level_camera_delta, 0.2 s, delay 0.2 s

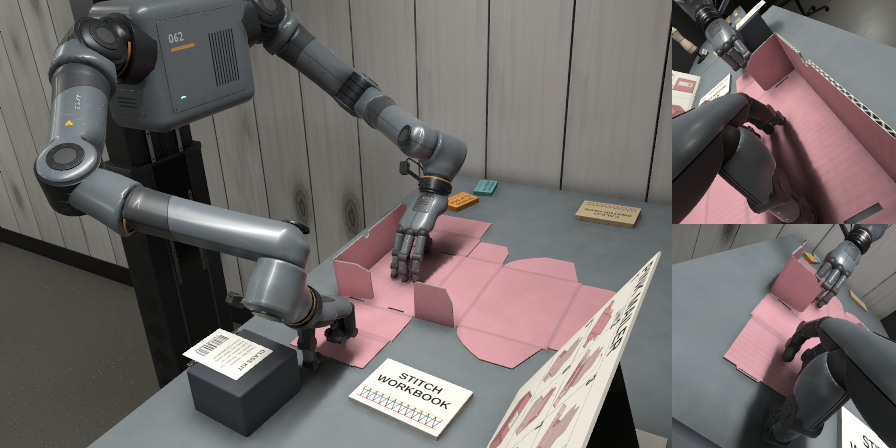R -63 620 834, 6 100 7, 55 -9 83, 27, tips 17 16 108, 27 76 109, 6 44 75, -13 40 67. L 105 610 1093, -1 100 -3, 55 3 83, 96, tips 17 11 122, 29 -106 123, 6 -107 125, -18 -107 121. Base. Camera 627, -4 43 90, 100 8 0

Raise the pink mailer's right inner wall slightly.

R503511497500500500501t500500500i500500500m500500500r500500500 L500520501506499499500t500496501i500500500m500496501r500500500 B500500500
